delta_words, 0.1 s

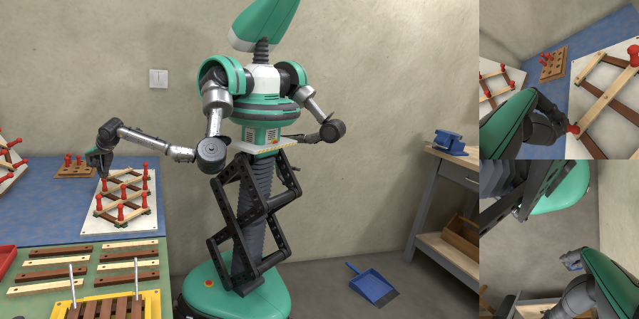R 324 576 1396, 79 28 -54, -18 95 24, 96, tips 15 -12 123, 21 106 124, 4 106 125, -13 107 122, -28 104 102. L -450 464 1015, -2 100 -2, 71 0 -70, 0, tips 15 -42 124, 24 -49 125, 6 -48 124, -10 -40 61, -21 -39 55. Base. Camera 557, 3 34 94, 100 -9 0

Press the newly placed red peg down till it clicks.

R left 1 up 1 tipaway 0t500500500i500500500m500500500r500500500 L down 9 near 1 tipright 1t501494498i499503499m500502500r500499499l500499499 B500500500
